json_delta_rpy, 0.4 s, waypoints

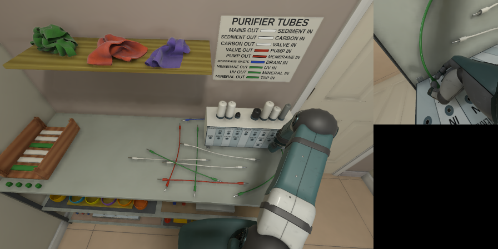R 608 -359 880, 46 -72 -52, 1 59 -81, 1, tips 19 35 107, 18 59 106, 7 43 65. Base. Head 2 48. Camera 18 176 1710, 67 2 -74, 4 -100 0

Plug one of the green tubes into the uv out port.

{"arm": {"position": {"x": 8.2, "y": -4.7, "z": -0.3}, "rotation": {"roll": 0.6, "pitch": 0.1, "yaw": -0.5}, "grip": 0.00, "thumb": {"thumb_x": 2.0, "thumb_y": 21.2, "thumb_z": -15.1}, "index": {"index_x": 4.1, "index_y": -18.0, "index_z": -11.5}, "middle": {"middle_x": 0.0, "middle_y": 1.0, "middle_z": -1.6}}, "base": {"forward": -0.1, "left": 0.0, "turn_left": 0.0}}
